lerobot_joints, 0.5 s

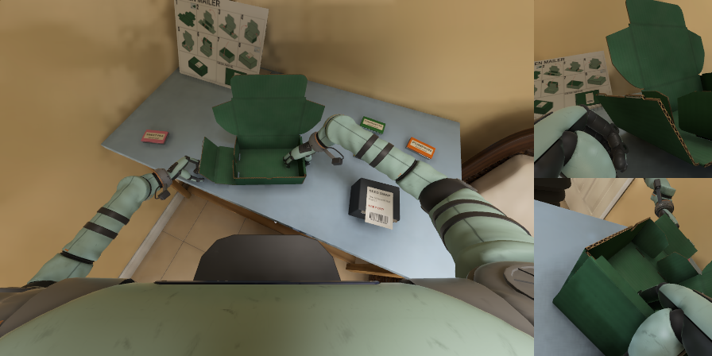R joints 43 40 -46 91 100 -76 -29, 449 -111 766, -1 -4 -100, -1 100 -4, 48, tips 12 10 104, 18 71 105, 3 69 105. L joints -1 44 -14 101 114 -34 -24, 422 227 776, 13 -70 -70, -91 20 -36, 9, tips 13 -5 104, 16 -26 76, 4 -28 75. Torso joints 237. Base. Head 0 57. Camera 125 0 1340, 42 0 -91, 0 -100 0
{"right_j1.pos": 42.6, "right_j2.pos": 40.3, "right_j3.pos": -45.9, "right_j4.pos": 91.2, "right_j5.pos": 100.4, "right_j6.pos": -76.5, "right_j7.pos": -29.0, "right_grip.pos": 59, "right_thumb_x.pos": 12.4, "right_thumb_y.pos": 9.9, "right_thumb_z.pos": 104.5, "right_index_x.pos": 17.9, "right_index_y.pos": 71.4, "right_index_z.pos": 104.8, "right_middle_x.pos": 3.5, "right_middle_y.pos": 69.4, "right_middle_z.pos": 104.7, "left_j1.pos": -0.6, "left_j2.pos": 44.2, "left_j3.pos": -14.4, "left_j4.pos": 100.9, "left_j5.pos": 114.0, "left_j6.pos": -33.6, "left_j7.pos": -23.7, "left_grip.pos": 11, "left_thumb_x.pos": 12.8, "left_thumb_y.pos": -5.4, "left_thumb_z.pos": 104.3, "left_index_x.pos": 15.9, "left_index_y.pos": -25.9, "left_index_z.pos": 76.1, "left_middle_x.pos": 4.3, "left_middle_y.pos": -27.9, "left_middle_z.pos": 75.0, "t1.pos": 237.0, "forward.pos": 0.0, "left.pos": 0.0, "turn_left.pos": 0.0, "pan.pos": 0.0, "tilt.pos": 57.3}

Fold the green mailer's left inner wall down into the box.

{"right_j1.pos": 42.7, "right_j2.pos": 39.9, "right_j3.pos": -46.5, "right_j4.pos": 90.4, "right_j5.pos": 99.6, "right_j6.pos": -76.7, "right_j7.pos": -28.8, "right_grip.pos": 61, "right_thumb_x.pos": 12.2, "right_thumb_y.pos": 9.9, "right_thumb_z.pos": 104.5, "right_index_x.pos": 17.9, "right_index_y.pos": 70.9, "right_index_z.pos": 105.6, "right_middle_x.pos": 3.4, "right_middle_y.pos": 71.2, "right_middle_z.pos": 106.3, "left_j1.pos": -0.4, "left_j2.pos": 44.3, "left_j3.pos": -14.5, "left_j4.pos": 100.9, "left_j5.pos": 113.9, "left_j6.pos": -33.6, "left_j7.pos": -23.5, "left_grip.pos": 51, "left_thumb_x.pos": 12.8, "left_thumb_y.pos": -10.4, "left_thumb_z.pos": 104.3, "left_index_x.pos": 17.9, "left_index_y.pos": -62.9, "left_index_z.pos": 104.1, "left_middle_x.pos": 3.3, "left_middle_y.pos": -66.9, "left_middle_z.pos": 105.0, "t1.pos": 236.6, "forward.pos": 0.0, "left.pos": 0.0, "turn_left.pos": 0.0, "pan.pos": 0.0, "tilt.pos": 57.3}
